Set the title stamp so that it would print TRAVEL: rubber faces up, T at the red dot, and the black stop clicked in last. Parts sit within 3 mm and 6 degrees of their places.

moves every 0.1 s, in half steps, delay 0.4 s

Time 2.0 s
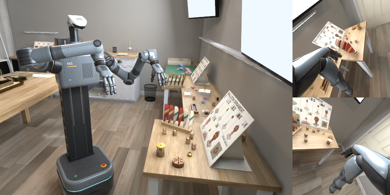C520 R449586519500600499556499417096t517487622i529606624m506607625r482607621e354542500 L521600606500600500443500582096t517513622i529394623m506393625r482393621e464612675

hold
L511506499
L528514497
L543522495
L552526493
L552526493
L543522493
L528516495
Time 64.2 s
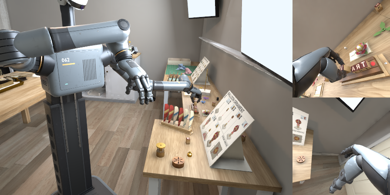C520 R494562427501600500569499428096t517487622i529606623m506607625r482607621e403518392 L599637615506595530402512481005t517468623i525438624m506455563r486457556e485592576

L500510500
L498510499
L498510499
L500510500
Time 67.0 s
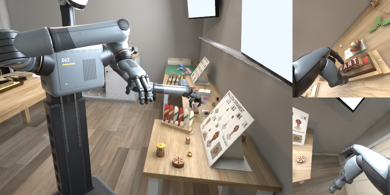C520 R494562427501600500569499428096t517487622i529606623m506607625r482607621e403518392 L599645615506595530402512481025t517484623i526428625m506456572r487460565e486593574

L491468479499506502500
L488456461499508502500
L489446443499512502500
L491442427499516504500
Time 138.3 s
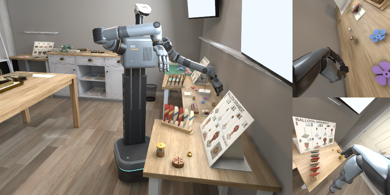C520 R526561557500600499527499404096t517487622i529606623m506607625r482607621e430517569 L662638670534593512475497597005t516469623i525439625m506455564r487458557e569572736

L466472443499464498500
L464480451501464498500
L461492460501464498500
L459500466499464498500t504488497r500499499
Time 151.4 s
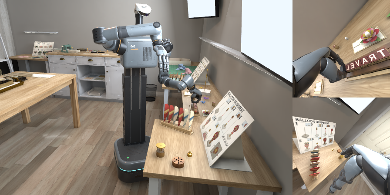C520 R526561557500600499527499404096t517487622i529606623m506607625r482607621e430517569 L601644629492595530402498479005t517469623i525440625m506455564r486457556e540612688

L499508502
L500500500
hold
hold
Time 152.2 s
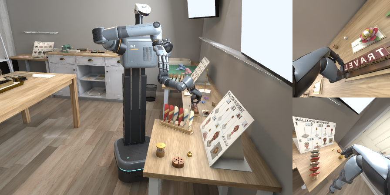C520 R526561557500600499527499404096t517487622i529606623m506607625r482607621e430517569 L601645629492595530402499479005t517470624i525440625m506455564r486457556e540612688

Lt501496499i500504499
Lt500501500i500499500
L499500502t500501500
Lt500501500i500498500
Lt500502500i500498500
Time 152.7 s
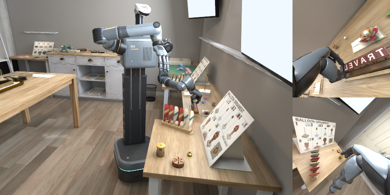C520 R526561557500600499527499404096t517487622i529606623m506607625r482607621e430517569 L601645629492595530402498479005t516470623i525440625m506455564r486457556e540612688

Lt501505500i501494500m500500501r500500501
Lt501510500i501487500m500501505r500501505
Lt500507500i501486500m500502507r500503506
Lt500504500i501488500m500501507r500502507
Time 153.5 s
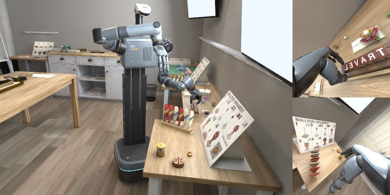C520 R526561557500600499527499404096t517487622i529606623m506607625r482607621e430517569 L601645629492595530402498479022t517480624i526425625m506457569r487459561e540612689

Li500501500m500500501
hold
L500498500
L500490500
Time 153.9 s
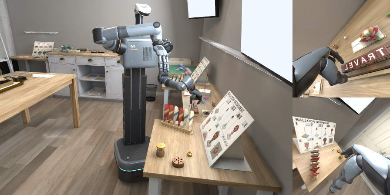C520 R526561557500600499527499404096t517487622i529606623m506607625r482607621e430517569 L601645629492595530402498479022t517481624i526427625m506456575r487459566e540612689

L500480500
L494470500
L487466501
L473476499
L463494500
L468508502
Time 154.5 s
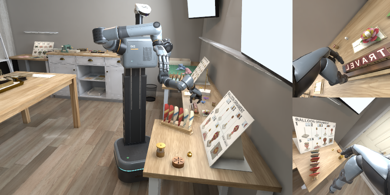C520 R526561557500600499527499404096t517487622i529606623m506607625r482607621e430517569 L601642629492595530402498479022t517481624i526427625m506456575r487459566e540612688

L483514502
L494512498
hold
hold
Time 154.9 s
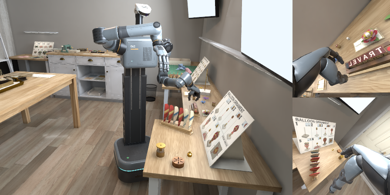C520 R526561557500600499527499404096t517487622i529606623m506607625r482607621e430517569 L595639629492595530402499479022t517481624i526427625m506456575r487459566e537612689

hold
L499500502
L499502502
L499506502
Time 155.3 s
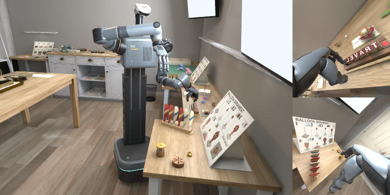C520 R526561557500600499527499404096t517487622i529606623m506607625r482607621e430517569 L594641629492595530402498479022t517481624i526427625m506456575r487459566e536612689

L500508500
L500506500
L498508499
L498512499
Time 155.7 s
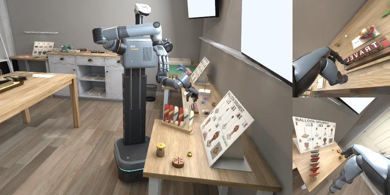C520 R526561557500600499527499404096t517487622i529606623m506607625r482607621e430517569 L594641629492595530402498479022t517481624i526427625m506456575r487459566e536612690

L500514500
L500516500
L500518500i500498501
L498520499
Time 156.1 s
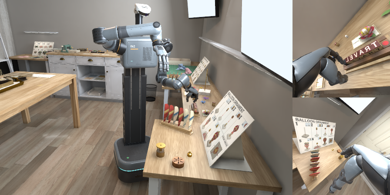C520 R526561557500600499527499404096t517487622i529606623m506607625r482607621e430517569 L594642629493595530402499478022t517481624i526428624m506456575r487459566e536612690

L498522499i500497502
L501502498501500502500i500496502
hold
Li500496501
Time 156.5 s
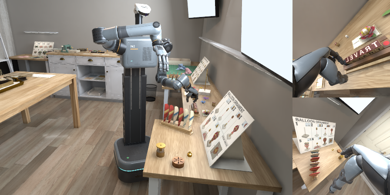C520 R526561558500600499527499404096t517487622i529606623m506607625r482607621e430517569 L594642630494595530402501478021t517481624i526429624m506456575r487459566e536612690

Li500498500
Li500497500
hold
L499502498499502504500
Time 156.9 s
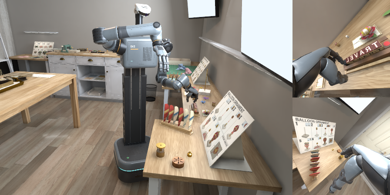C520 R526561557500600499527499404096t517487622i529606623m506607625r482607621e430517569 L594642629494595531403501478022t517481624i526427626m506456575r487459566e536612690

L499492498
L500482500i500499500
L500474500i500501499
L500474500i500502499
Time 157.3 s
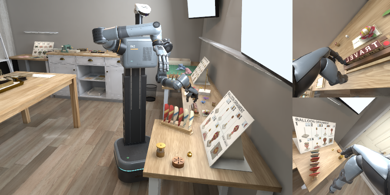C520 R526561557500600499527499404096t517487622i529606623m506607625r482607621e430517569 L594642629493595531402500478023t517481624i526426625m506456575r487459566e536612690

L500480500
L500486500i500501500
hold
hold
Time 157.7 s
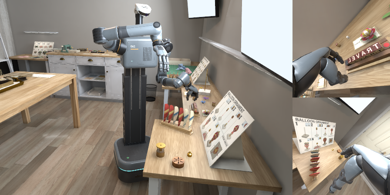C520 R526561557500600499527499404096t517487622i529606623m506607625r482607621e430517569 L593637629492595530402499479023t517481624i526426625m506456575r487459566e536612689

L505482505
L513464512
L529454522e505502491
L541454534e503502490
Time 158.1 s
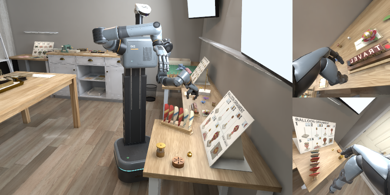C520 R526561557500600499527499404096t517487622i529606623m506607625r482607621e430517569 L594635629492595530402499479022t517481624i526427625m506456575r487459566e536612688

L550458545e514500502
L557464549e526498509
L555468548e528496512
L547474542
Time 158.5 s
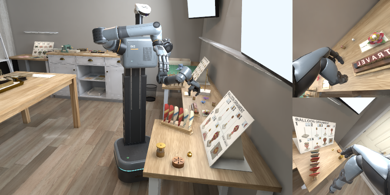C520 R526561557500600499527499404096t517487622i529606623m506607625r482607621e430517569 L598628633492595530402499479022t517481624i526427625m506456575r487459566e538612687

L537482533
L527488524
L515492512
hold
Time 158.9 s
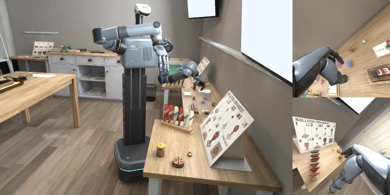C520 R526561557500600499527499404096t517487622i529606623m506607625r482607621e430517569 L609620643492595530402498479022t517481624i526427625m506456575r487459566e542612689

hold
hold
hold
hold
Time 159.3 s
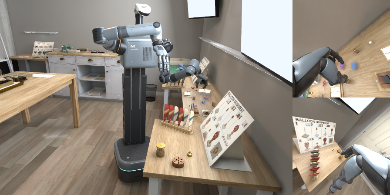C520 R526561557500600499527499404096t517487622i529606623m506607625r482607621e430517569 L615618647492595530402499479022t517481624i526427625m506456575r487459566e545612690

hold
hold
hold
hold
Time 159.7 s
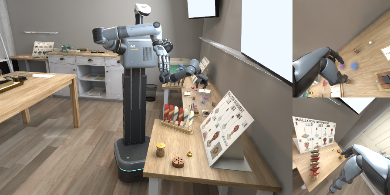C520 R526561557500600499527499404096t517487622i529606623m506607625r482607621e430517569 L614618647492595530402499479022t517481624i526427625m506456575r487459566e545612690

hold
hold
hold
hold
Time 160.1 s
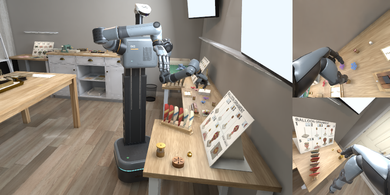C520 R526561557500600499527499404096t517487622i529606623m506607625r482607621e430517569 L614618647492595530402499479022t517481624i526427625m506456575r487459566e545612690

done
